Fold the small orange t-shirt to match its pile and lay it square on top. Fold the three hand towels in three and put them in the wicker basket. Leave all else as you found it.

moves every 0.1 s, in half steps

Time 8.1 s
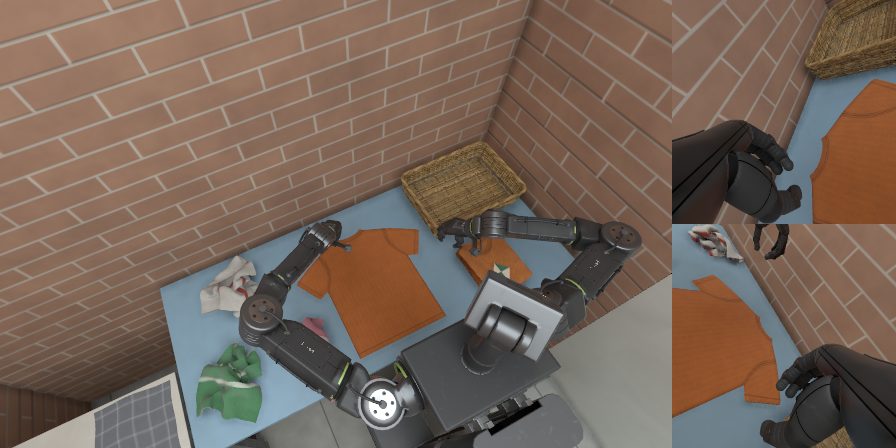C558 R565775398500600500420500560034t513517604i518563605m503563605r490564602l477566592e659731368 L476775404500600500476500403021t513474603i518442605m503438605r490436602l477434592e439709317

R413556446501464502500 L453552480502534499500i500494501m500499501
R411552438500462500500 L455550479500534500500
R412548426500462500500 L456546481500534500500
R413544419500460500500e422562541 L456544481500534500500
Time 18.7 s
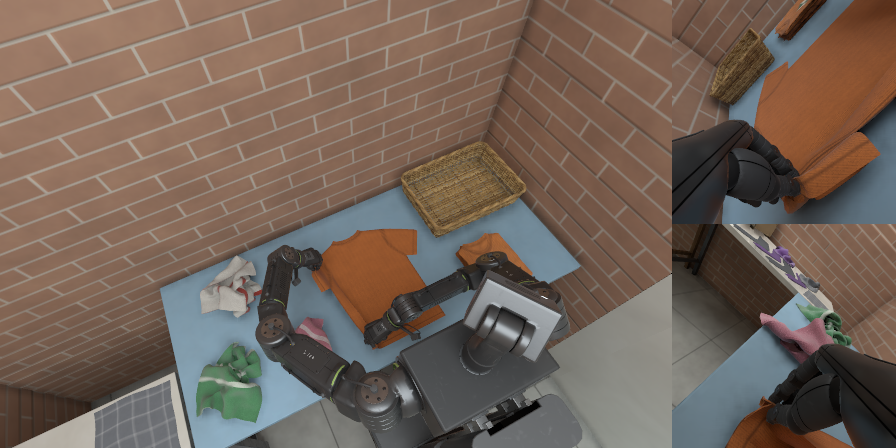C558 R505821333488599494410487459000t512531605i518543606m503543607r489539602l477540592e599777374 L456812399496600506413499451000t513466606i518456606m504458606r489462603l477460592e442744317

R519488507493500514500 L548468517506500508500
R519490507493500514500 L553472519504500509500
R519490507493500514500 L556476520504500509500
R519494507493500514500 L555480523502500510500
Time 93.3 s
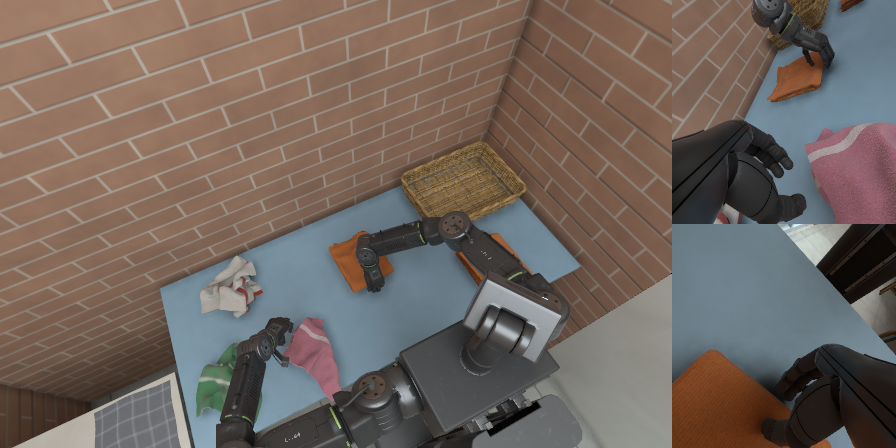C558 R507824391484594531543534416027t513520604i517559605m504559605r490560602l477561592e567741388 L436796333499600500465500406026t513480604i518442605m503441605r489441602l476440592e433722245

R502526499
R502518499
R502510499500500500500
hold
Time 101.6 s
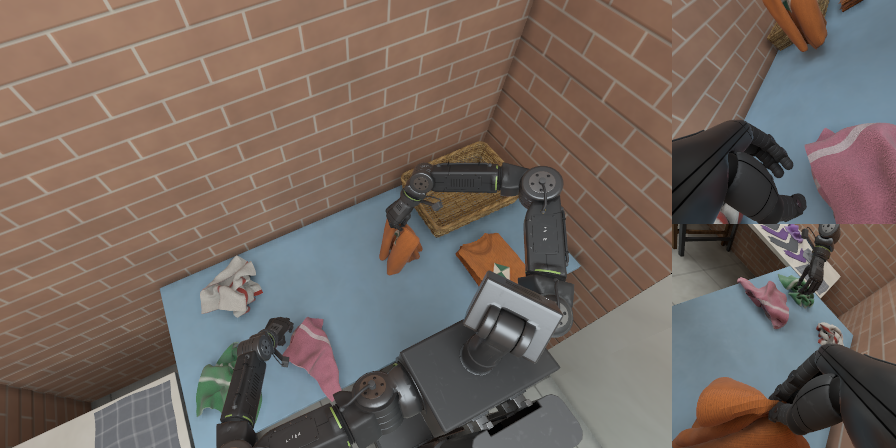C558 R530764409514599507413515453000t511533604i518543606m502541607r489538602l477540592e610703394 L437796333500600500465500406026t513480604i518442605m503441605r489441602l476440592e433722245

R514500507498520505500
R511500504
hold
R504502500500502500500
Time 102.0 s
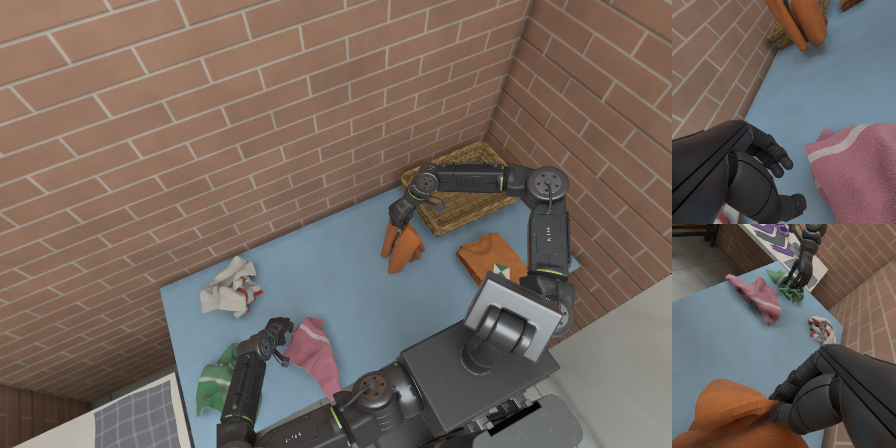C558 R531764409512599506410514459000t511533604i518543606m502541607r489538602l477540592e614703394 L436796333499600500465500406026t513480604i518442605m503441605r489441602l476440592e433722245

R504502498
hold
hold
hold
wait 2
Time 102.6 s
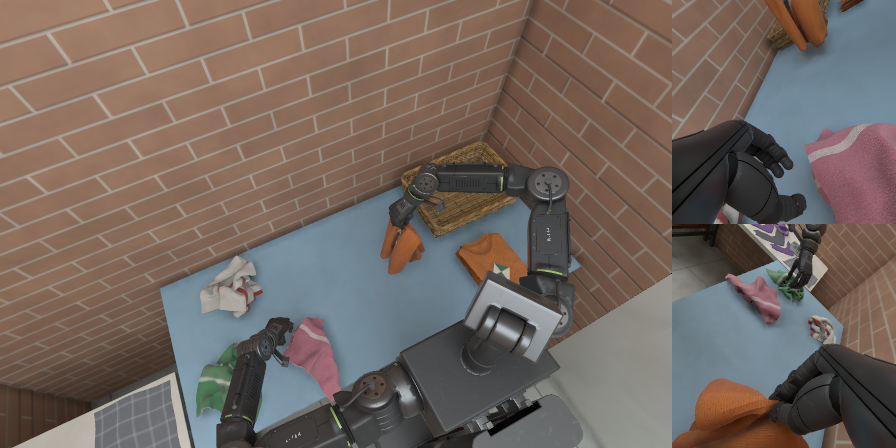C558 R531764409512599506410514459000t511533604i518543606m502541607r489538602l477540592e614703394 L437796333499600500465500406026t513480604i518442605m503441605r489441602l476440592e433722245

B498500500
B489498500
B475495499
B460492499
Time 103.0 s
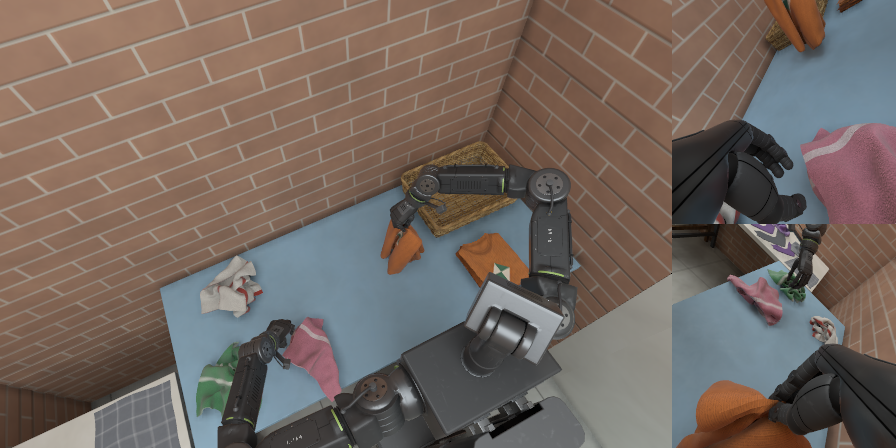C558 R533764407513599505410514459000t511533604i518543606m502541607r489538602l477540592e617703390 L438797331500600499465499406026t513480604i518442605m503441605r489441602l476440592e436722241

B451491499
B451491499
B458492498
B471495499
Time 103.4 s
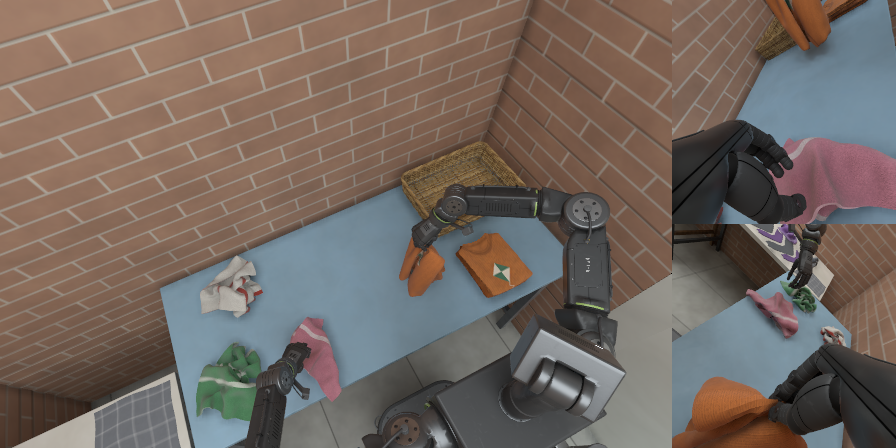C558 R547763387512599506410514460000t511533604i518543606m502541607r489538602l477540592e629703373 L452795312499600501465500406026t513480604i518442605m503441605r489441602l476440592e447722225

hold
hold
hold
hold
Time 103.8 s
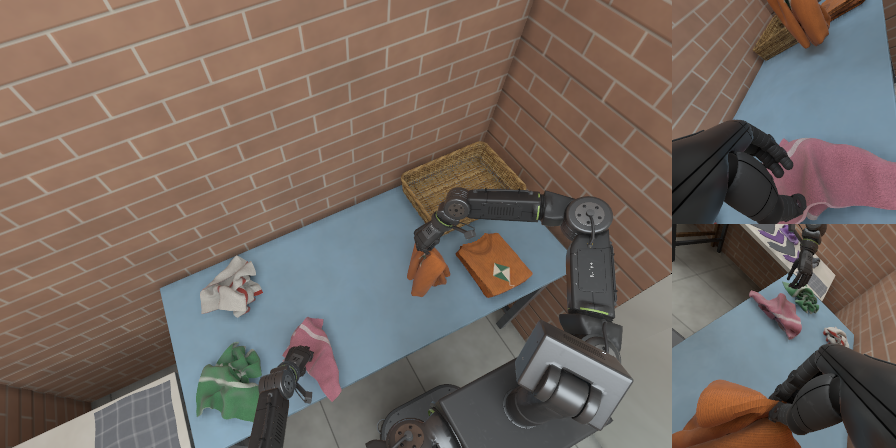C558 R547764387513599506410514459000t511533604i518543606m502541607r489538602l477540592e630703371 L452796312500600500465500406026t513480604i518442605m503441605r489441602l476440592e449722223

hold
hold
hold
hold
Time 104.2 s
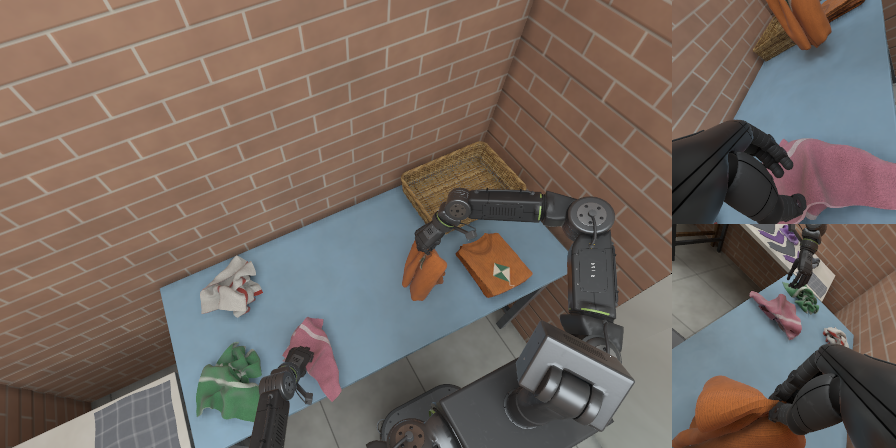C558 R548763386512599506410514460000t511533604i518543606m502541607r489538602l477540592e631703371 L453796311499600500465500406026t513480604i518442605m503441605r489441602l476440592e449722223

hold
hold
hold
hold
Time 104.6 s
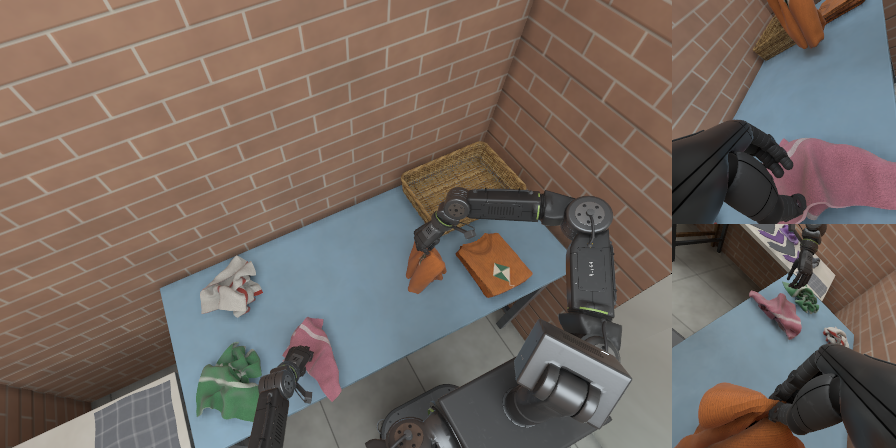C558 R548764387512599506410514460000t511533604i518543606m502541607r489538602l477540592e631703371 L453796311499600500465500406026t513480604i518442605m503441605r489441602l476440592e449722223

hold
hold
hold
hold
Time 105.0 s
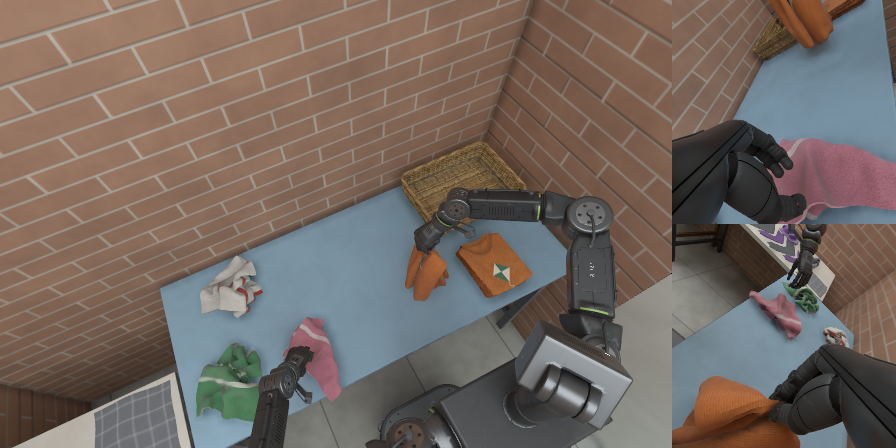C558 R548764387512599506410514460000t511533604i518543606m502541607r489538602l477540592e630703371 L453796311499600500465500406026t513480604i518442605m503441605r489441602l476440592e449722223

hold
hold
hold
hold
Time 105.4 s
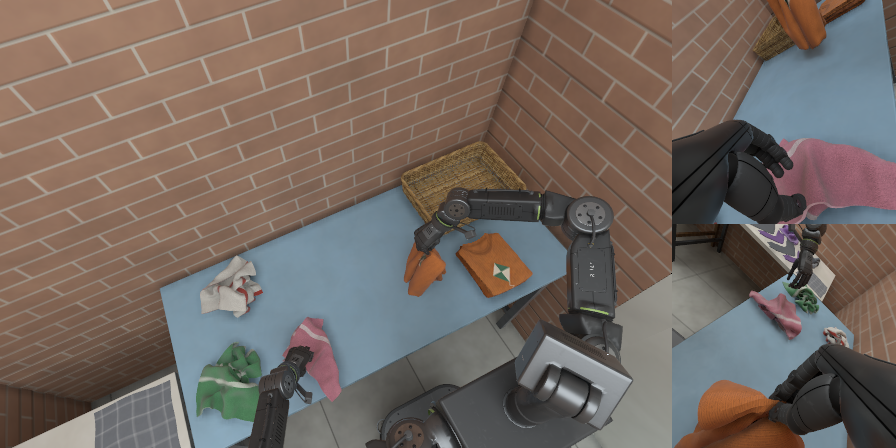C558 R548764387512599506410514460000t511533604i518543606m502541607r489538602l477540592e631703371 L453796311499600500465500406026t513480604i518442605m503441605r489441602l476440592e449722223

hold
hold
hold
hold
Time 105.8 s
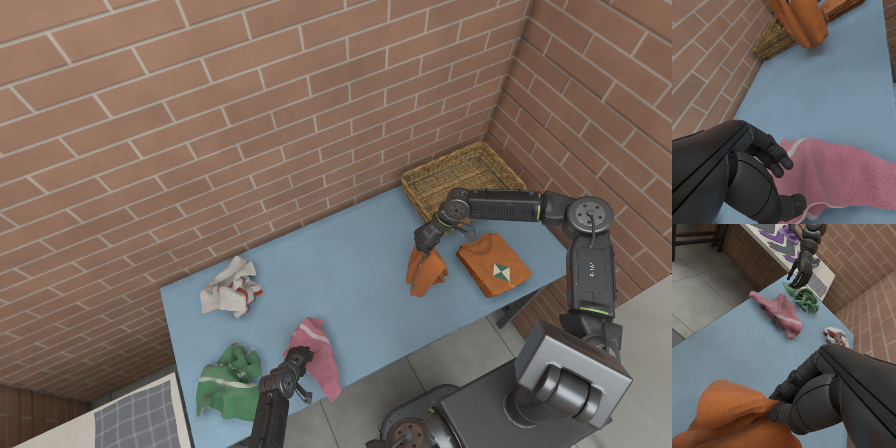C558 R548764387512599506410514460000t511533604i518543606m502541607r489538602l477540592e631703371 L453796311499600500465500406026t513480604i518442605m503441605r489441602l476440592e449722223

hold
hold
hold
hold
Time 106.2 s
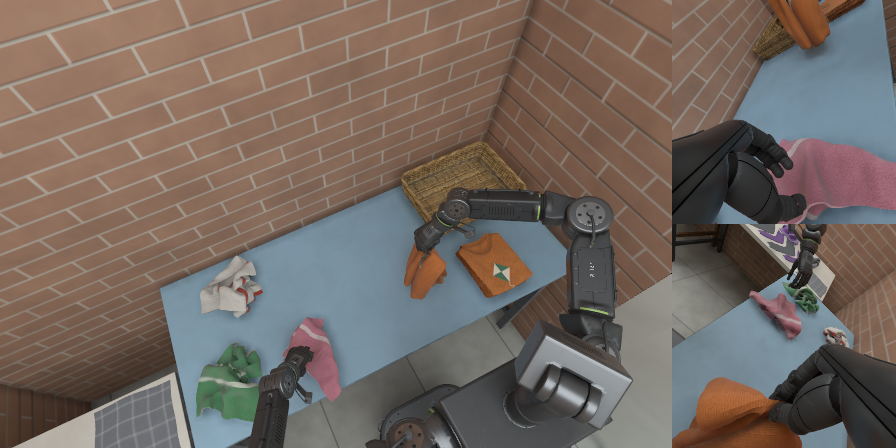C558 R548764387512599506410514460000t511533604i518543606m502541607r489538602l477540592e631703371 L453796311499600500465500406026t513480604i518442605m503441605r489441602l476440592e449722223

hold
hold
hold
hold
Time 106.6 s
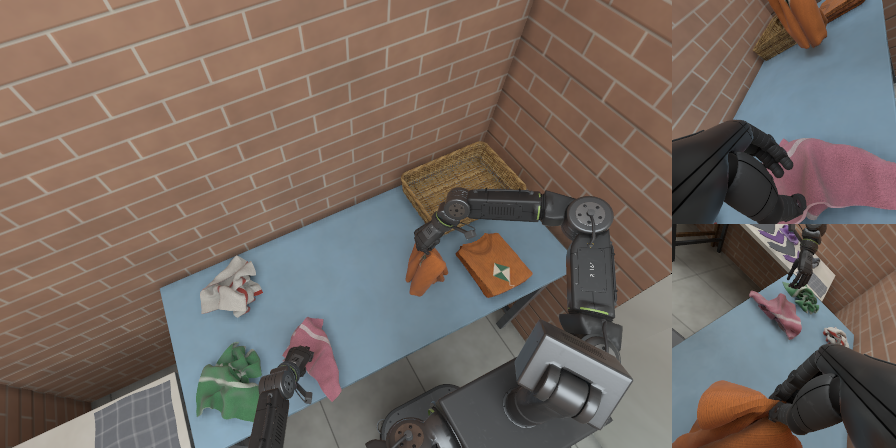C558 R548764387512599506410514460000t511533604i518543606m502541607r489538602l477540592e631703371 L453796311499600500465500406026t513480604i518442605m503441605r489441602l476440592e449722223

hold
hold
hold
hold
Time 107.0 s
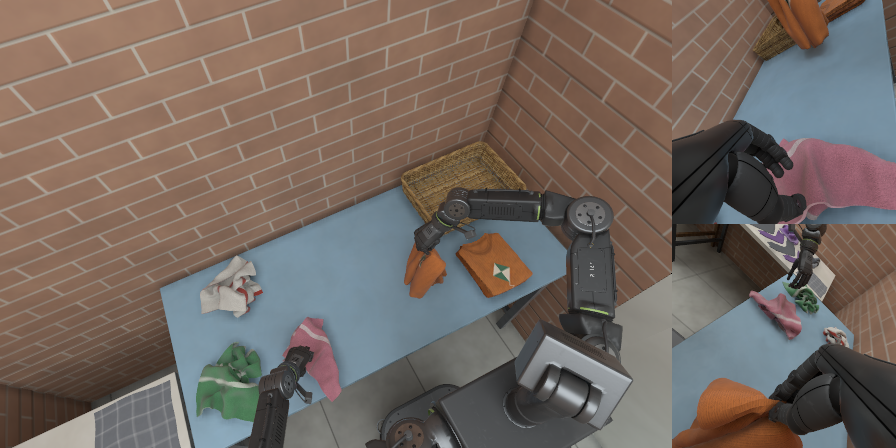C558 R548764387512599506410514460000t511533604i518543606m502541607r489538602l477540592e631703371 L453796311499600500465500406026t513480604i518442605m503441605r489441602l476440592e449722223

hold
hold
hold
hold
